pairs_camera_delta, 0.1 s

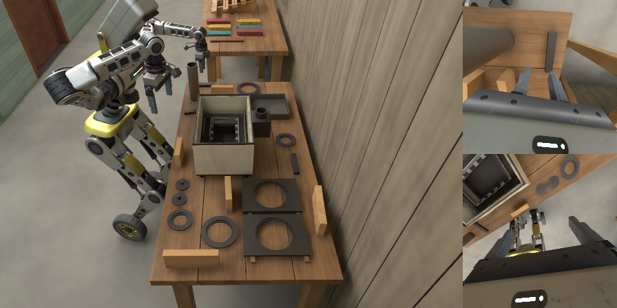R -245 -189 1156, 1 73 68, -29 65 -70, 110. L -169 -497 1908, 0 74 67, 18 -66 73, 35. Base. Camera 1065, -1 -73 -68

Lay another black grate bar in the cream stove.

R: position x=+0 y=+0 z=+0 | L: position x=-5 y=+28 z=+51 rotation rx=+0.5 ry=-4.8 rz=-5.1
